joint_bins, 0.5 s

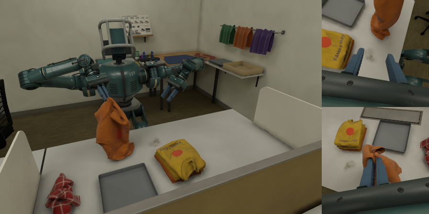R joints 121 55 -83 127 90 -76 51, 424 -131 322, 64 30 -71, 45 -89 2, 6. L joints 125 67 -106 111 -45 65 -38, 418 177 274, 13 -68 -72, -98 -20 1, 47. Torso joints 259. Base. Camera 1300 -179 706, -83 31 -46, 35 94 0

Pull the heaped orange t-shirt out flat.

116 170 127 138 157 135 66 17 131 92 115 133 98 123 168 103 129 128 128 128
